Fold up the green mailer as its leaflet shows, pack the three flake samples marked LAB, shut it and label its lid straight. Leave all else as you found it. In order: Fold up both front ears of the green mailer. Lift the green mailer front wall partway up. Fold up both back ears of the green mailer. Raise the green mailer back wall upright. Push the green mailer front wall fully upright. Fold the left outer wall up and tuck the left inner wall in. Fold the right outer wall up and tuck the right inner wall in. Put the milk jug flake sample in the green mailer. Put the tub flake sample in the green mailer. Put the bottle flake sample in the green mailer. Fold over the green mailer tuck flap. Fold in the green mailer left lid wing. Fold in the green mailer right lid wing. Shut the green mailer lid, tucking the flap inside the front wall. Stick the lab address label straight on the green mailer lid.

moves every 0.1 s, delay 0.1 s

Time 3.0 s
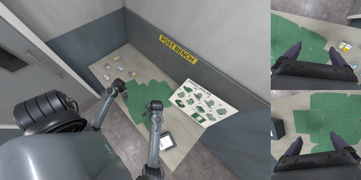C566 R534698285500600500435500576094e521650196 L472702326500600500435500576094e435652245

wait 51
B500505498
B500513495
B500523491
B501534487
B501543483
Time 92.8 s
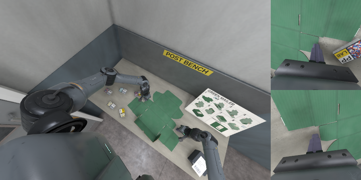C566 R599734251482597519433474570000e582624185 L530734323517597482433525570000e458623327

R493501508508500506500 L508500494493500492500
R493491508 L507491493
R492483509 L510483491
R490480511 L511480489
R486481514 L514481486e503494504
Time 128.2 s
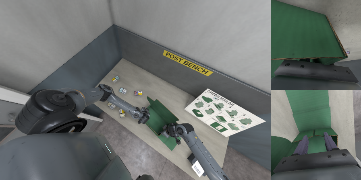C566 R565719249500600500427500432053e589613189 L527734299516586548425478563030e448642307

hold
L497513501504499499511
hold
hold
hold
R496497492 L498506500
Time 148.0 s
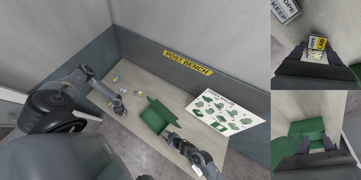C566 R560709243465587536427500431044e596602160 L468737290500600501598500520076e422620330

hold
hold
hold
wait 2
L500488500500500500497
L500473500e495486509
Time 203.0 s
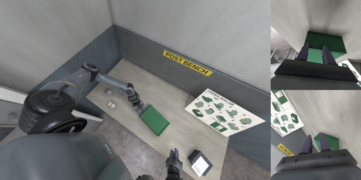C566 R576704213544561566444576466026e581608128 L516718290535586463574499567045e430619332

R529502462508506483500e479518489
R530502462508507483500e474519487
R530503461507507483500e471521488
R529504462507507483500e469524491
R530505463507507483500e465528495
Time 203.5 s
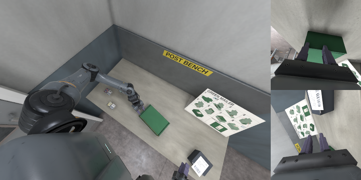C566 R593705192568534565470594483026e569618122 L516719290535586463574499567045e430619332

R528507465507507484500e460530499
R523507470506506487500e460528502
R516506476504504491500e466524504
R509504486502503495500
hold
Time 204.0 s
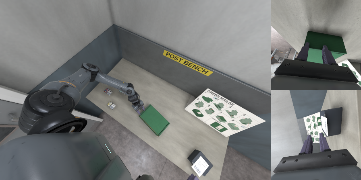C566 R607707174580506560495600496026e550632122 L516718290535586463574499568045e430619332

hold
hold
R501513500e488511508
R504525502e477522518
R509526507e478524526
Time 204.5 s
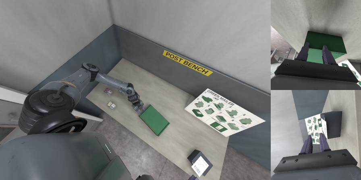C566 R608710173581505559496600497026e546635124 L516718290535586463574499567045e430619332

R517521511e486520529
R521512513e495513522
R518505512e502505512
R510501506e503501504
Re501500500
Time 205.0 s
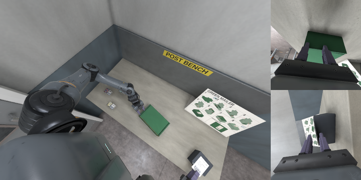C566 R616719179581505559496600497026e540644136 L516718290535586463574499567045e430619332

hold
R500500499499500500474
R500500499
hold
hold
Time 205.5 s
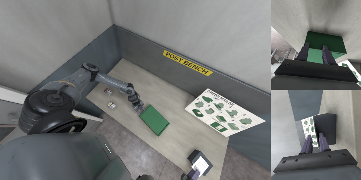C566 R617719180581505559496600496026e540644136 L516718290535586463574499567045e430619332

hold
hold
R500500499500500500500
hold
hold
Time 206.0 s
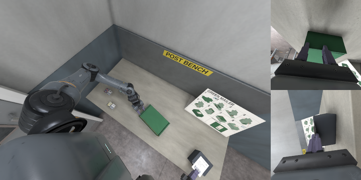C566 R617719180581505559496600497000e540644136 L516718290535586463574499567045e430619332

hold
hold
R500501498
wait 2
R500488498
R499475500
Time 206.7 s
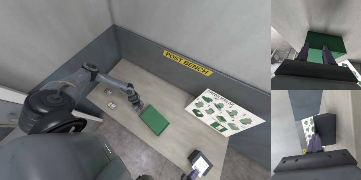C566 R617719180581505559496600497000e540644136 L516718290535586463574499567045e430619332

R493467505
R484467514500499500500e512472467
R476477523500498501500e501484480
R471489531e495497494
R467496535499498500500
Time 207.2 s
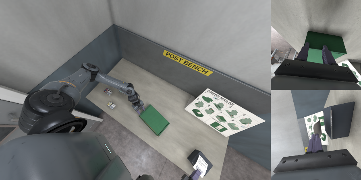C566 R611704185580506560495600496000e546632119 L516719290535586463574499567045e430619332

R467499535499498500500
R468499533
R467499534500498501500
R467499534
R468499534499498501500
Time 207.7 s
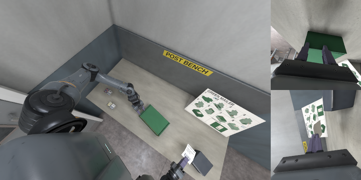C566 R593703205578508562494600495000e541636122 L516718290535586463574499567045e430619332

R467500535499498501500e482512512
R468500533e479513513
R467500533500498501500
R467499534499498501500 L497504499
R468499534499498501500 L498494499
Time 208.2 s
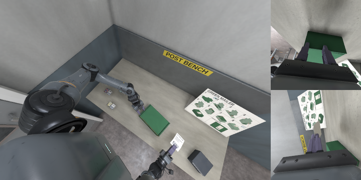C566 R575703224576510564493600493000e532643130 L516718290535586463574499567045e430619332

R467500534 L501481498500500501485e500490507
R467500534499499501500 L516470497499499500500
R468499535499499501500 L531469495499500499464
R469499534499498501500 L544474491498500498500
R469499534 L549481489497500498460
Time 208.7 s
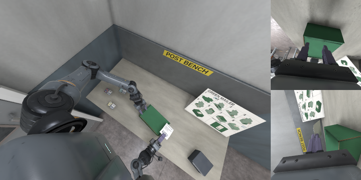C566 R557702244575512565491599491000e522650142 L522708288535586462574500568046e434616335

R469500534500498501500 L550485489497500498461
R470502532e483505528 L547486491498500498500
R477506524499499501500 L538489492498500498500
R485509516 L526493494
R492507507 L513496497499499499500
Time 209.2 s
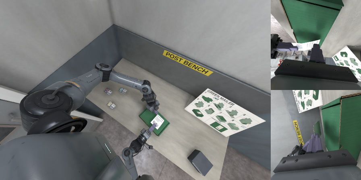C566 R541703261573514567490599490000e512653156 L548699283538583458574500568000e453619331

hold
hold
hold
hold
hold
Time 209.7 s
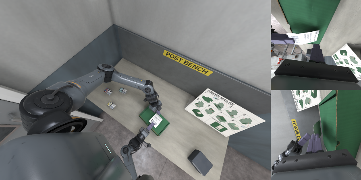C566 R539705263573514567490599490000e510653159 L551698282539582458573500568000e456619331

hold
R500500501
hold
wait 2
R500510500 L506511494
R500518500 L511523488
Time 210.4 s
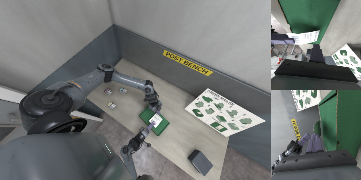C566 R539705263573514567490599490000e510653159 L551698282539582458573500568000e455619331

R501519499 L512530484
R500517499 L511532486
R500510500 L507529492
R500503500500500500510 L502523498
R500498500500500500509 L500513500
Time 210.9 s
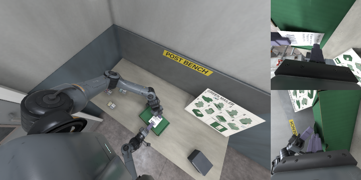C566 R540713263573514567490599490000e507653165 L556713276539582458573501568000e463626322

R500496500500500500512
L500504501501500500500
hold
hold
R498499498
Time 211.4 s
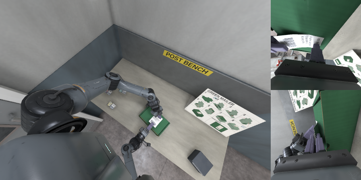C566 R540712263573514567490599490012e507653164 L557716275539582458573500568000e464627321

R490496490
R481492482500500500539
R477483479
R479475480500500500534e492494470
R483473484e493493472 Le502498501
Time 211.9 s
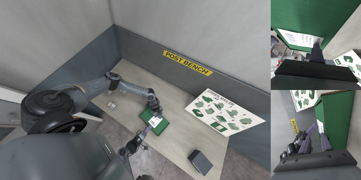C566 R533708257573514567490599490040e505652157 L557716276539582458573500568000e464627321

R487476488e494493478 L498503500
R494486494e495496487 L495495497
Re498498496 L490488492
R500499500 L484489486
L479497480
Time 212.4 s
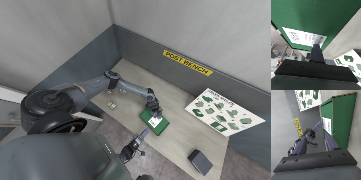C566 R527698251573514567490599490060e502650147 L555713274539582458573500568000e462626323

L475503476
L477504478
R500500501 L485509486
R500500501 L493513494
L498509498
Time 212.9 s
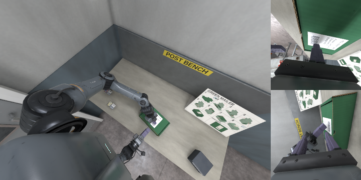C566 R527699251573514567490599490060e502650147 L543715263539582458573500568000e453629322

hold
hold
hold
R503497496500500500505 L499493500
R506494493500500500514 L497482502500500501522
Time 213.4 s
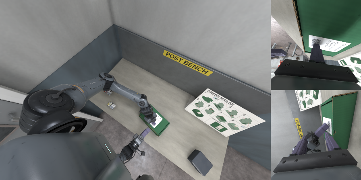C566 R527698251573514567490599490060e502650147 L543716263539582458573500568000e453630322

R509493489 L491472508
R512491488500500500522 L483469516500500500540
R514488485 L474473522500500500540e472479521
R516487483500500500508 L469478525500500500540e468478520
R516487483 L468480526499500500540e465478517
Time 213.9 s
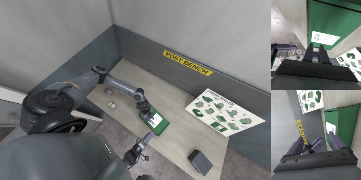C566 R533693244572514567490599490092e507648139 L533702271539582459573500568029e444623330

R515487484 L468480526499500500540e465476515
R514489486 L469481525500500500540
R512491488 L471484523500501500529
R509493490 L477487518
R506495493 L484490513500500500500
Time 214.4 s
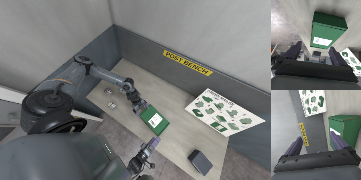C566 R541687236572514567490599490094e515644129 L517691284539582458573500568094e425610338

R504497496 L492495506
hold
R500500500
hold
L500501501
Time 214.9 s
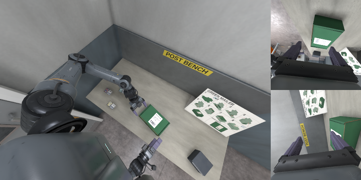C566 R542686235572514567490599490094e517643127 L514689287539582458573500568094e420606338

hold
L500500500
hold
hold
hold
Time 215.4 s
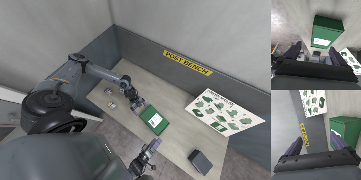C566 R542686235573514567490599490094e517643127 L514689287539582458573500568094e420606338

hold
hold
hold
hold
hold
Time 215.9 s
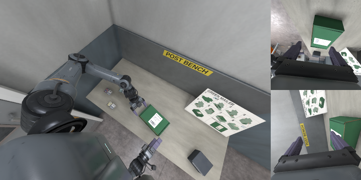C566 R542686235573514567490599490094e517643127 L514689287539582458573500568094e420606338

done
